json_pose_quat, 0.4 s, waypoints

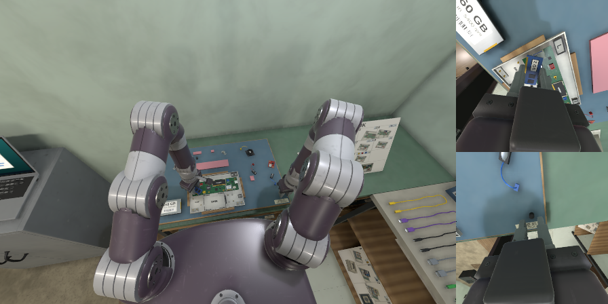R 288 -332 53, 0 0 -100, 0 -100 0, 24. L 375 91 69, -1 0 -100, 79 -62 0, 29. Base. Camera 15 -13 850, 57 -9 -81, -16 -99 0
{"right": {"position": [0.288, -0.332, 0.053], "rotation": [0.001, -1.000, 0.000, 0.000], "gripper": 0.024}, "left": {"position": [0.375, 0.091, 0.069], "rotation": [0.000, -0.899, -0.438, 0.005], "gripper": 0.029}, "base": [0.000, 0.000, 0.000]}

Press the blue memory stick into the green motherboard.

{"right": {"rotation": [0.001, -1.000, 0.000, 0.001]}, "left": {"position": [0.406, -0.015, 0.060], "rotation": [-0.001, -0.739, -0.674, -0.001], "gripper": 0.016}}
